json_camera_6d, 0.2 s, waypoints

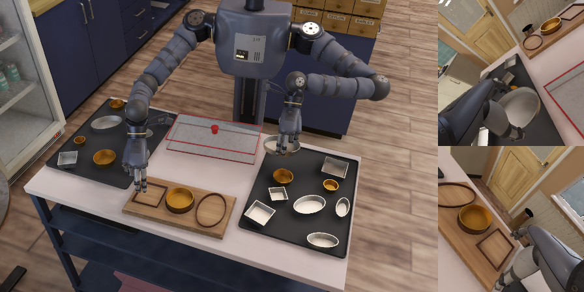R -249 101 1297, -2 73 68, 1 68 -73, 96, tips 15 -10 124, 24 103 125, 7 103 126, -10 40 66, -22 39 59. L 225 -9 1396, -2 73 68, 21 -66 72, 83, tips 15 3 124, 24 -95 125, 6 -95 125, -10 -43 56, -22 -42 51. Base. Camera 1039, 2 -74 -68
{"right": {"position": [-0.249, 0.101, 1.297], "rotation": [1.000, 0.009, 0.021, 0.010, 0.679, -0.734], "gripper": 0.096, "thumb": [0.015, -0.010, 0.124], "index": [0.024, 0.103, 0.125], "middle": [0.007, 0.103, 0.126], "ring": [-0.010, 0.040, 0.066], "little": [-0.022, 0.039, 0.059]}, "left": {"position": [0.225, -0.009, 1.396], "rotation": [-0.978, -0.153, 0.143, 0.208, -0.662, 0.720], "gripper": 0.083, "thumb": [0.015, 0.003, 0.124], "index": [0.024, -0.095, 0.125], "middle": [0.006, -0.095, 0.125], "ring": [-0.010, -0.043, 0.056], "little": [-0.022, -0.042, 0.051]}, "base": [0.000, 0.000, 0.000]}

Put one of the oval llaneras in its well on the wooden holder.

{"right": {"position": [-0.249, 0.101, 1.297], "rotation": [1.000, 0.008, 0.021, 0.010, 0.678, -0.735], "gripper": 0.096, "thumb": [0.015, -0.010, 0.124], "index": [0.024, 0.103, 0.126], "middle": [0.007, 0.103, 0.126], "ring": [-0.010, 0.040, 0.066], "little": [-0.021, 0.039, 0.059]}, "left": {"position": [0.224, -0.010, 1.396], "rotation": [-0.978, -0.152, 0.140, 0.206, -0.661, 0.722], "gripper": 0.068, "thumb": [0.016, -0.009, 0.125], "index": [0.023, -0.088, 0.126], "middle": [0.006, -0.089, 0.125], "ring": [-0.010, -0.042, 0.056], "little": [-0.022, -0.042, 0.051]}, "base": [0.000, 0.000, -0.112]}
